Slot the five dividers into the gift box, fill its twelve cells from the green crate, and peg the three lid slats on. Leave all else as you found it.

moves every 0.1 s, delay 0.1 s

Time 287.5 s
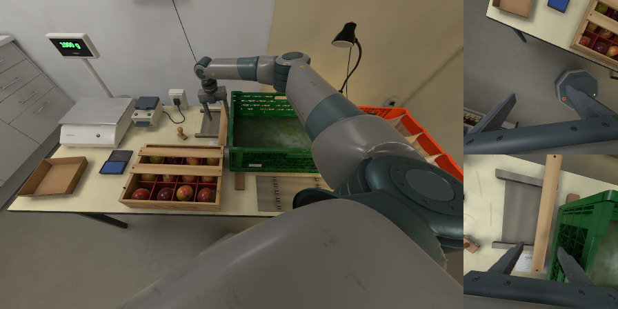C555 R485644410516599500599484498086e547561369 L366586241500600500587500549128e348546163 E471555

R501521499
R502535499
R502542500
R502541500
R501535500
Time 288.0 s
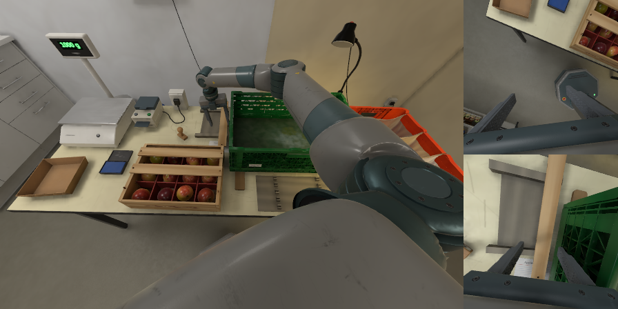C555 R485655410516599499599484498086e546566369 L366586241500600500587500548128e348546163 E471555

R501527499
R501520499
R501512499
hold
hold
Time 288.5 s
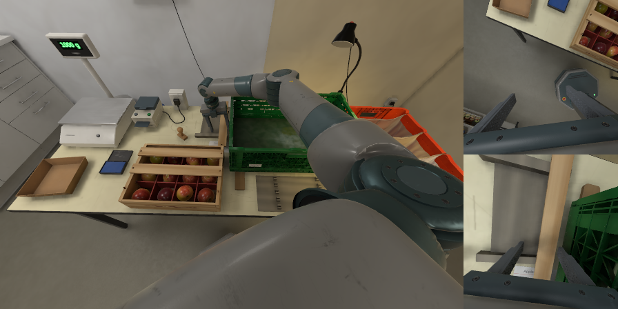C555 R485665409516599500599484498086e544572367 L366586241500600500587500548128e349546163 E471555

R501499500500500500460
R501499500500500500460
R501499500500500501460
R501500500500500501490
R502499499500500500490
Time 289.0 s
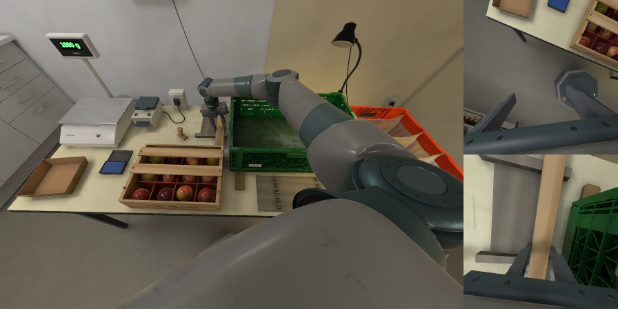C555 R485665410516599500599484498046e543573367 L366586241500600500587500549128e349546163 E471555

R501500499500500500490
R501500499500500500490
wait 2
R501487500
R501474501e503483503
R501457502
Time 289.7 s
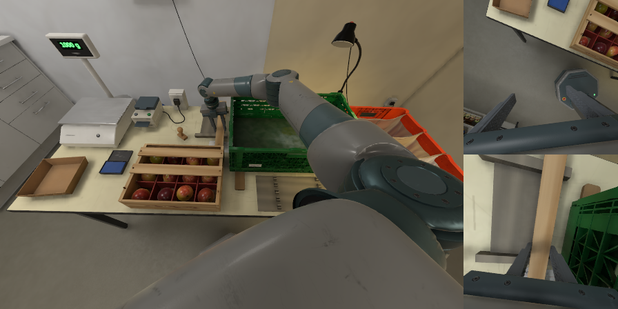C555 R485665409516599499599484498045e544572367 L366586241500600500587500548128e348546163 E471555

R499448499500501500500
R490444490500506500500
R479446481501511500500
R468453470501516500500
R460460463502520500500
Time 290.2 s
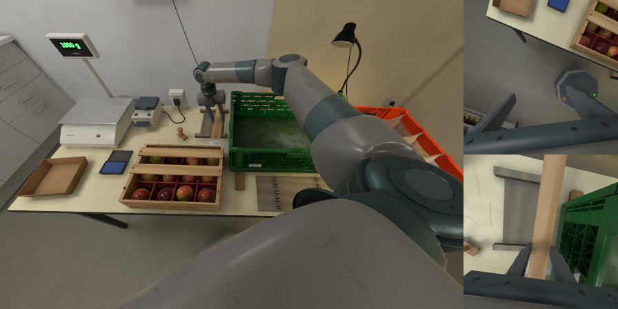C555 R482646408515599499599485493045e545561369 L366586241500600500587500549128e348546163 E471555

R456467458502522500500
R455472454502523500500
R456475453502524501500
R456476451502525501500
R457477449502525501500
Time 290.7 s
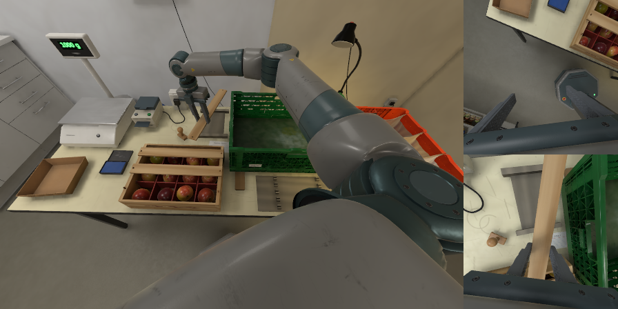C555 R464632391515599498592485463045e536555369 L366586241500600500587500549128e349546163 E471555

R458476447502525501500
R460477446503525502500
R462479445503525502500
R466485443503525502500
R469491442502526502500
